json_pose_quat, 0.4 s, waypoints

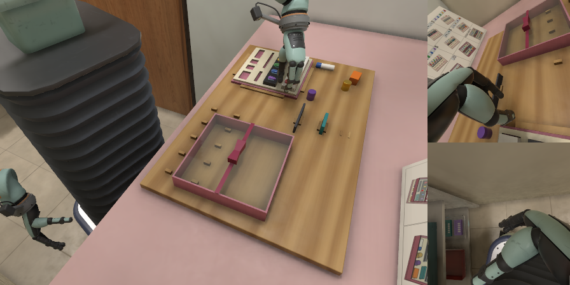R 135 -236 552, 67 57 -47, -5 -60 -80, 81, tips 13 -10 103, 18 89 104, 3 90 105. L 415 324 873, -5 -9 -99, -82 57 -1, 15, tips 13 -20 105, 13 -59 106, 6 -37 62. Base. Camera 661 -176 1255, -47 48 -74, 74 68 -2
{"right": {"position": [0.135, -0.236, 0.552], "rotation": [0.409, -0.838, 0.183, -0.312], "gripper": 0.081, "thumb": [0.013, -0.010, 0.103], "index": [0.018, 0.089, 0.104], "middle": [0.003, 0.090, 0.105]}, "left": {"position": [0.415, 0.324, 0.873], "rotation": [0.045, 0.462, -0.885, 0.028], "gripper": 0.015, "thumb": [0.013, -0.020, 0.105], "index": [0.013, -0.059, 0.106], "middle": [0.006, -0.037, 0.062]}, "base": [0.000, 0.000, 0.000]}

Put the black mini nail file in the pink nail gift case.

{"right": {"position": [0.136, -0.235, 0.552], "rotation": [0.410, -0.838, 0.183, -0.311]}, "left": {"position": [0.429, 0.318, 0.874], "rotation": [0.033, 0.543, -0.839, 0.025], "gripper": 0.006, "thumb": [0.013, -0.027, 0.103], "index": [0.013, -0.050, 0.104]}}
